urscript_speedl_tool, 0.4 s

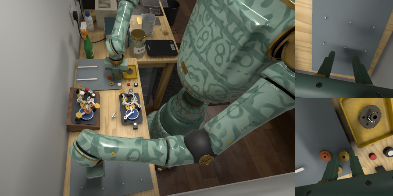R -83 700 576, -1 100 0, 100 1 -4, 24. L -96 632 115, 0 100 0, 16 0 -99, 40. Base. Camera 731, 10 84 54, 99 -12 0

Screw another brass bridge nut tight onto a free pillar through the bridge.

speedl(in_tool([-0.015, 0.010, -0.054, 0.01, -0.01, -1.00]), a=5) # right
rq_move(226) # right
speedl(in_tool([0.000, 0.000, 0.000, 0.00, 0.00, 0.00]), a=5) # left
rq_move(162) # left
set_base([0.000, 0.000, 0.000])
